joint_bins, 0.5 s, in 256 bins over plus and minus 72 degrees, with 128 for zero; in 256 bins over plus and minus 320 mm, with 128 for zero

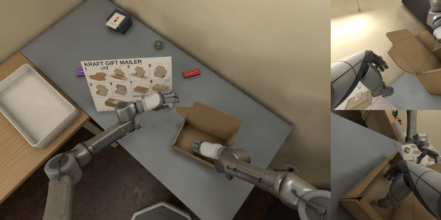R joints 90 23 -124 88 136 2 -68, 623 22 27, 30 5 -95, -16 99 0, 69, tips 12 8 134, 25 94 135, 6 94 135, -11 94 131. L joints 30 47 -49 68 6 32 48, 741 260 133, 53 -55 -64, -45 46 -77, 59, tips 12 -13 134, 25 -88 136, 6 -89 136, -12 -89 131. Torso joints 836. Base. Camera 394 119 1026, 32 16 -93, 42 -91 -2

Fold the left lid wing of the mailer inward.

122 128 131 123 124 125 128 171 128 128 128 128 128 128 128 128 128 128 128 128 129 127 127 126 128 129 128 145 128 128 128 128 128 128 128 128 128 128 128 128 128 128 128 128
